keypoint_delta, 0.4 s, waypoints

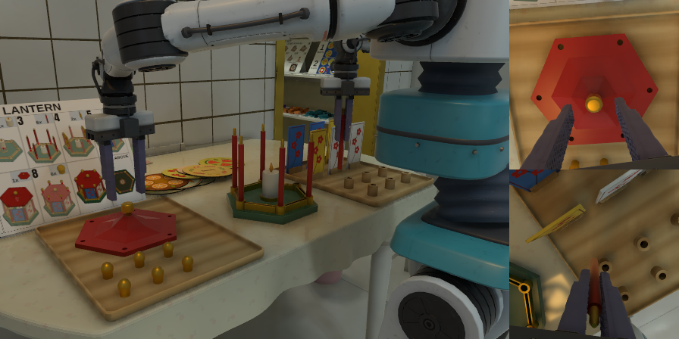R 253 234 1142, 1 100 0, 100 -1 1, 13. L -271 289 815, 0 100 0, 70 0 72, 56. Base. Camera 391, 0 28 96, 100 -1 0

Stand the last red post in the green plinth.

R402503439512499499486499499 L500500500500500500500501500 B500500500
